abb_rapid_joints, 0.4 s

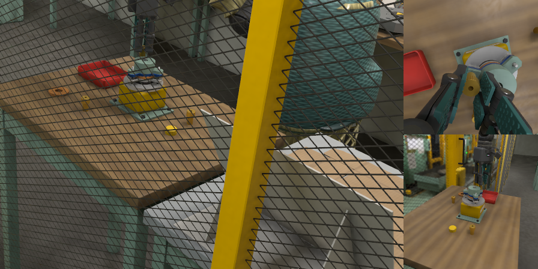R joints 141 42 54 110 -56 -81 -89, 656 -183 179, 1 0 -100, 61 79 0, 21. Torso joints 432. Camera 1785 897 726, -71 -53 -46, -64 76 12
MoveAbsJ [141.0,41.7,53.9,109.6,-55.8,-81.4,-89.0], vmax, fine, tool0;
g_MoveTo 20.5;
Set_torso [431.9];

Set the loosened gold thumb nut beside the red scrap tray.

MoveAbsJ [135.3,44.4,61.8,109.3,-59.2,-86.0,-134.9], vmax, fine, tool0;
g_MoveTo 0.0;
